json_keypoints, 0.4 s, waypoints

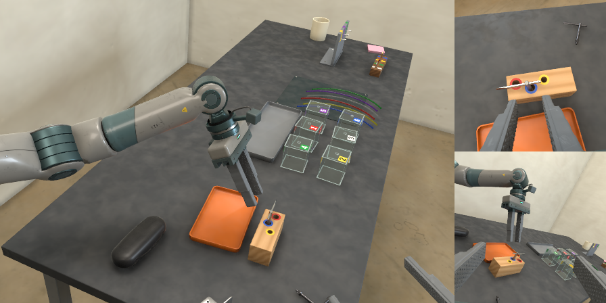R 531 -498 233, 60 80 -7, 77 -56 31, 128. L 731 -184 115, 8 -49 -87, -98 -20 2, 36. Camera -4 -499 791, 72 39 -58, 53 -85 9
{"right": {"points": [458.4, -593.2, 240.9, 473.5, -456.6, 209.5, 587.6, -538.8, 255.6]}, "left": {"points": [721.3, -126.0, 218.9, 703.3, -190.0, 115.2, 758.0, -178.8, 113.8]}}

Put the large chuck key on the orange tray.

{"right": {"points": [458.2, -593.3, 240.9, 473.5, -456.8, 209.4, 587.5, -539.0, 255.7]}, "left": {"points": [724.4, -151.6, 176.7, 716.0, -213.6, 72.7, 752.0, -205.9, 71.7]}}
